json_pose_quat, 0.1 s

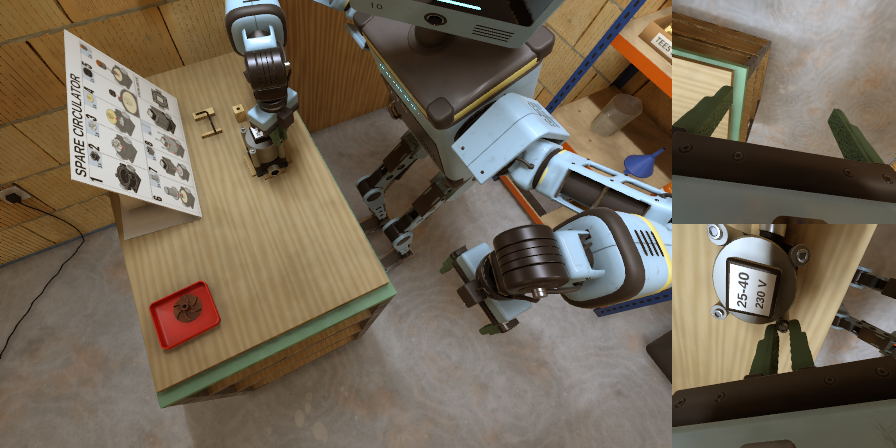R 444 -71 146, -1 0 -100, -91 -41 1, 14. L 307 463 231, 0 0 -100, 0 100 0, 110. Base. Camera 589 470 838, -21 -36 -91, -89 46 3
{"right": {"position": [0.444, -0.071, 0.146], "rotation": [0.004, 0.840, -0.543, -0.001], "gripper": 0.014}, "left": {"position": [0.307, 0.463, 0.231], "rotation": [0.001, 0.000, 1.000, 0.000], "gripper": 0.110}, "base": [0.000, 0.000, 0.000]}

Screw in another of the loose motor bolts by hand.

{"right": {"position": [0.442, -0.072, 0.146], "rotation": [0.004, 0.952, -0.307, 0.000], "gripper": 0.023}}
